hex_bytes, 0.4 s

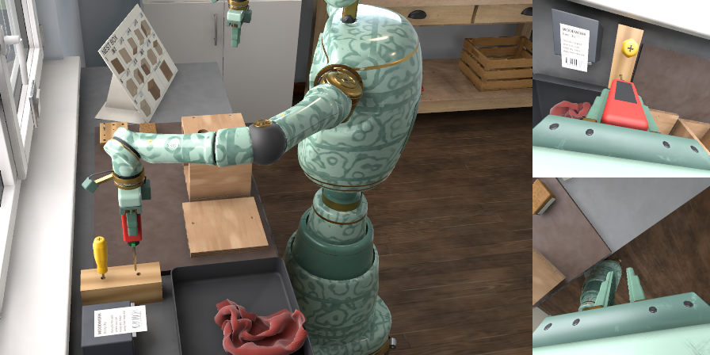R -49 928 2013, -3 100 -1, 17 2 99, 20. L -250 981 1124, 0 100 0, -19 0 98, 42. Base. Camera 1215, 3 59 80, 100 -6 0

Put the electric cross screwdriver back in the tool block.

800800800800800800D057D87FC8E27FD80D7F0B5F800800800
